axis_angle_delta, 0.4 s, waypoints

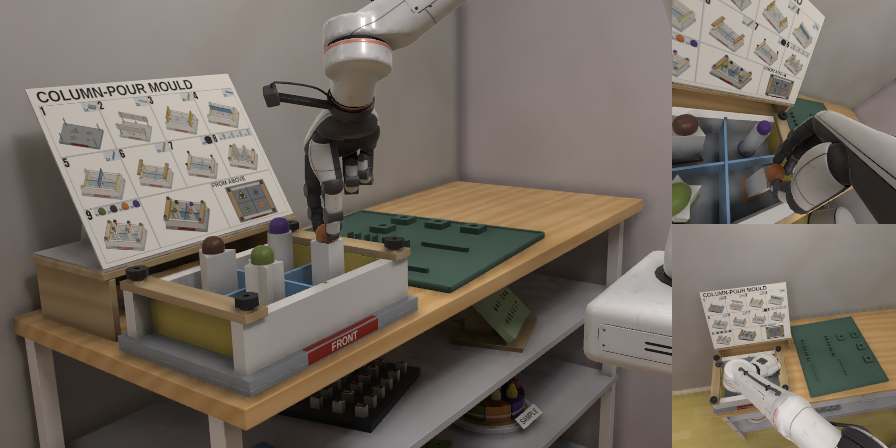R 573 195 159, 0 0 -100, 75 -66 0, 18, tips 21 45 176, 34 87 178, 9 81 177, -15 61 79, -31 60 72. Base. Camera -125 1073 426, 60 -77 -23, -79 -61 -4

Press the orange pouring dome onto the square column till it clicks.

position: -0.1 0.0 -1.1; rotation: -0.24 0.96 0.10 0.1; gripper: 0.2; thumb: 0.5 3.4 -1.3; index: -0.4 -1.9 -0.7; middle: -0.1 -1.4 -0.7; ring: 0.0 0.0 -0.1; little: 0.1 -0.1 0.0
base: 0.0 0.0 0.0
